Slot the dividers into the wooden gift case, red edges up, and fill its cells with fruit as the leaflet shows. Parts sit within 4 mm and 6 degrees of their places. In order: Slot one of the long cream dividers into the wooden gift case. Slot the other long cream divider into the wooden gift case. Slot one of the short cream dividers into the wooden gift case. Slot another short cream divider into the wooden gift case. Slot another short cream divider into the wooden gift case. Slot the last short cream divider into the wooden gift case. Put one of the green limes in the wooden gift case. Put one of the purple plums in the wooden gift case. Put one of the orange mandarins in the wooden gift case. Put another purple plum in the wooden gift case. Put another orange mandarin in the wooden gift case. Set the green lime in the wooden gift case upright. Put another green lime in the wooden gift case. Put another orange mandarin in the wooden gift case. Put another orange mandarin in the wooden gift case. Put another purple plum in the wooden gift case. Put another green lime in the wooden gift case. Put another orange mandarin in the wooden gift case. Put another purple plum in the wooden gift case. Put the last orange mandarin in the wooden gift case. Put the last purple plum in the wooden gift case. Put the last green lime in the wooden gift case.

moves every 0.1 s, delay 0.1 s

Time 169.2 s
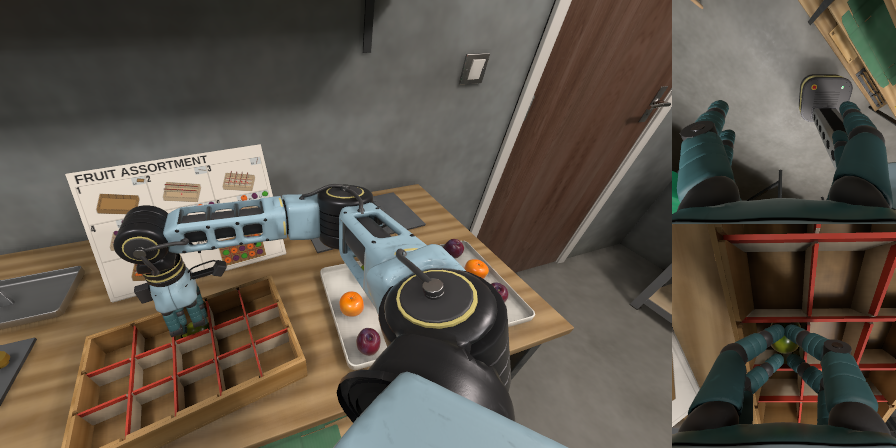C538 R430619333500600500544500410000t519494632i519508632m481510631r481493631e505567350 L398561176500600500546500589112t519566631i519434631m481434631r481566631e451519123 E438538

R502503499t500504498i500494497m500496498r500505498
R500503501t500505498i500493497m500495498r500505498
R498502503
R497501504m500496499
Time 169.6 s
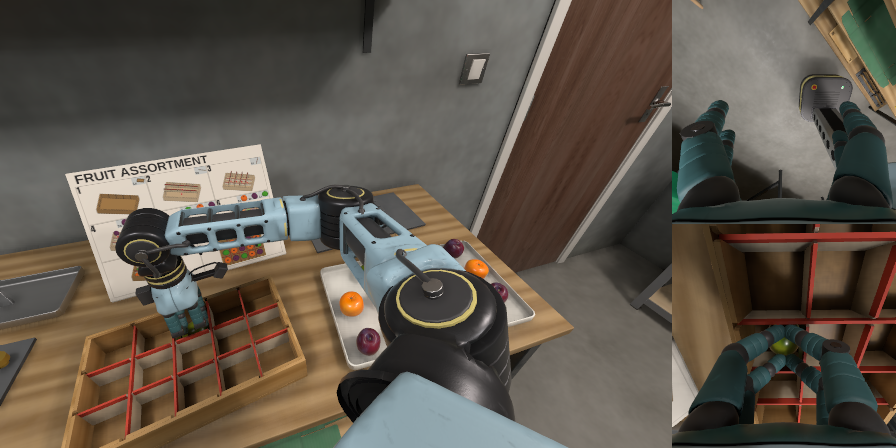C538 R430620333500600500544500410000t519495631i519507631m481508630r481495630e505567350 L398561176500600500546500589112t519566631i519434631m481434631r481566631e451519123 E438538

R496501505t500507497i500489495m500492497r500508496
R496501505t500509496i500485493m500488495r500512494
R495501505
R497501504
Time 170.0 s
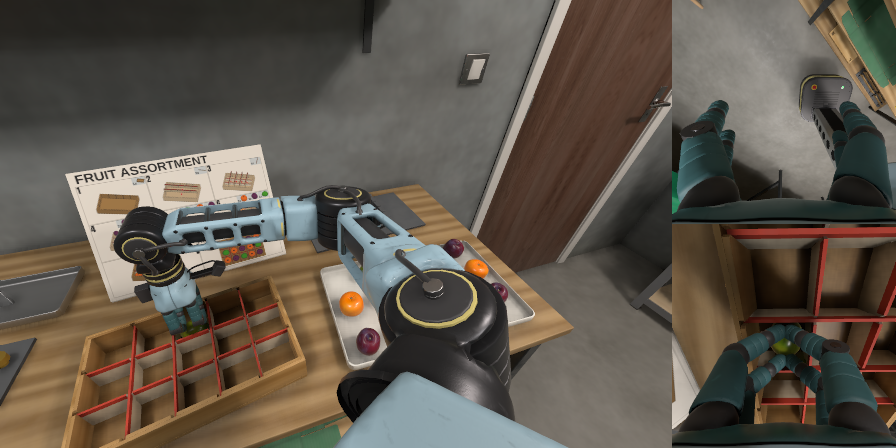C538 R428620335500600500544500410000t519495631i519506631m481507630r481496630e503567349 L397561176500600500546500589112t519566631i519434631m481434631r481566631e451519123 E438538

hold
hold
hold
hold
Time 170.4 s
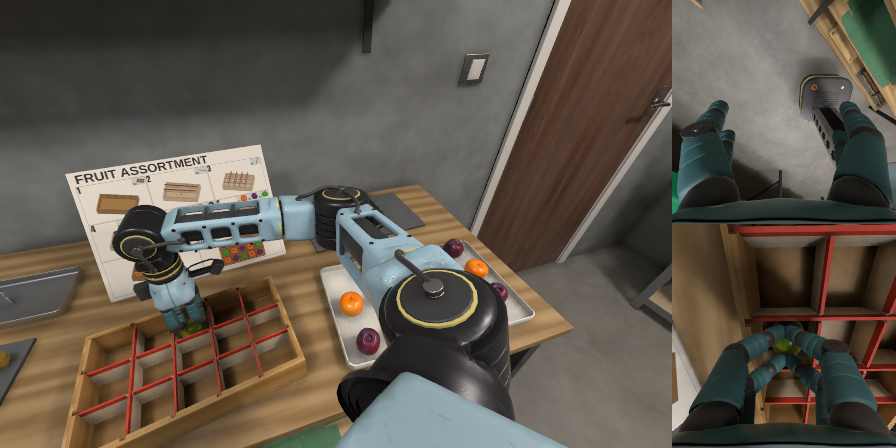C538 R428620335500600500544500410000t519495631i519506631m481507630r481496630e503567349 L397561176500600500546500589112t519566631i519434631m481434631r481566631e451519123 E438538

R501497500i500487494r500510495
R501494499t500502497i500494496m500496497r500503497
R501490498t500490499i500508499m500508500r500490500
R502488497t500483500i500517500m500516501r500481501
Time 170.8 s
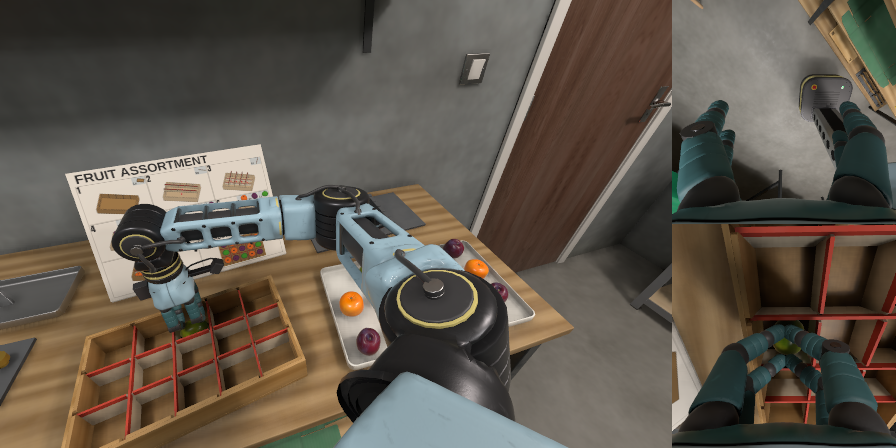C538 R428619335500600500544500410000t519493630i519507630m481508630r481494630e503567349 L398561176500600500546500589112t519566631i519434631m481434631r481566631e451519123 E438538

Rt500483501i500518501m500516501r500482501
Ri500513501m500511501
Ri500506500
Ri500502500r500498500
